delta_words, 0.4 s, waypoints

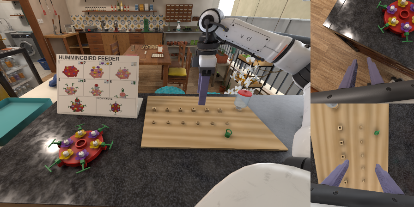R 186 279 464, 7 100 -2, -22 -1 -98, 82. L -346 342 78, -20 93 29, 84 1 55, 30. Base. Head -40 34. Camera 437, 0 56 83, 100 0 0

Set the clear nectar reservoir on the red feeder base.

R right 123 away 52 ccw 27 tipleft 2 L right 68 up 1 away 95 tipaway 7 cw 3 tipleft 3 E500500
